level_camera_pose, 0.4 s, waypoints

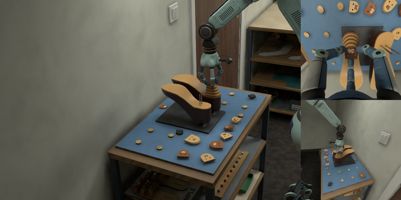R 220 816 1677, 4 100 -3, -87 2 -49, 31, tips 0 -23 146, 21 12 146, -20 12 146. Base. Camera 1001, -3 47 88, 100 7 0
R555704669504600497413502451031t500500500i500500500m500500500 B500500500

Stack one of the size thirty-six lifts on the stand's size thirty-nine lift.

R555704669504600497413502451037t500497500i503501500m498501500
